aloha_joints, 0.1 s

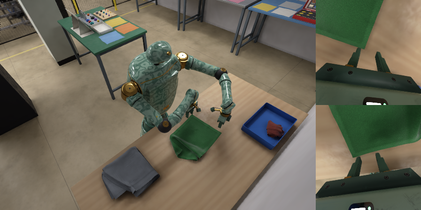R joints 74 -2 -84 102 114 -129 145, 328 80 902, 0 -2 -100, 5 -100 2, 42. L joints 83 34 -84 85 111 -105 -83, 542 185 891, 0 0 -100, -23 97 0, 44. Torso joints 309. Base. Camera 838 -603 1975, -53 40 -75, 66 75 -6
[1.456, 0.586, -1.460, 1.480, 1.942, -1.839, -1.441, 0.40, 1.294, -0.041, -1.466, 1.788, 1.986, -2.245, 2.528, 0.38, 0.309, 0.000, 0.000, 0.000]

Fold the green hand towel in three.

[1.420, 0.549, -1.448, 1.431, 1.897, -1.809, -1.523, 0.40, 1.235, -0.132, -1.481, 1.675, 1.893, -2.228, 2.470, 0.38, 0.309, 0.000, 0.000, 0.000]
